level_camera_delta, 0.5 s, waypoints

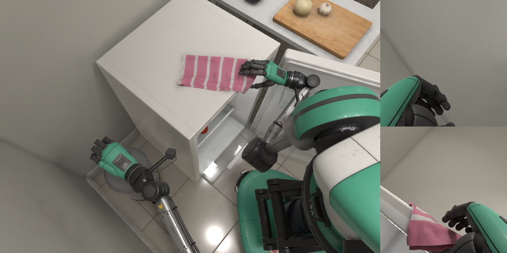R 183 805 539, -82 54 19, -52 -84 12, 82, tips 15 -2 124, 21 95 125, 4 95 125, -13 96 122, -27 93 108. L -279 699 236, -57 70 43, 56 71 -42, 20, tips 15 -29 125, 21 -64 125, 4 -64 125, -12 -65 122, -28 -68 109. Camera 1637, -4 92 39, 100 5 0

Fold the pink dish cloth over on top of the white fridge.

R498512499500500500499t500500500i500500500m500500500r500500500l499502499 L500500500500500500501t500501500i500500500m500500500r500500500l500500500
